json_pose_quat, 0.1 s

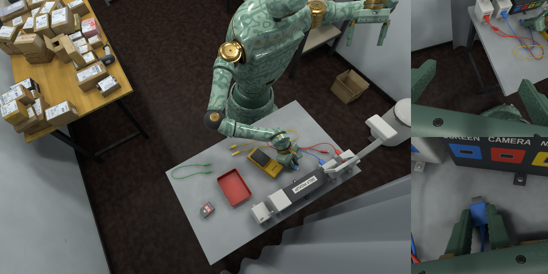R 635 -200 16, 54 22 -81, 38 -93 0, 20. L 406 225 363, 54 -37 -75, -53 -85 3, 110. Base. Camera 794 -640 1104, -43 12 -90, 47 87 -11
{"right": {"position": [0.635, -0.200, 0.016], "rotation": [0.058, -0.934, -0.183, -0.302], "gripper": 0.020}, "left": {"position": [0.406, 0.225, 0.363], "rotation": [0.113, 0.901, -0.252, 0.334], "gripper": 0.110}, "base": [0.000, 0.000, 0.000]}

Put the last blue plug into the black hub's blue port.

{"right": {"position": [0.639, -0.191, 0.043], "rotation": [0.053, -0.935, -0.162, -0.312], "gripper": 0.011}, "left": {"position": [0.406, 0.225, 0.364]}}
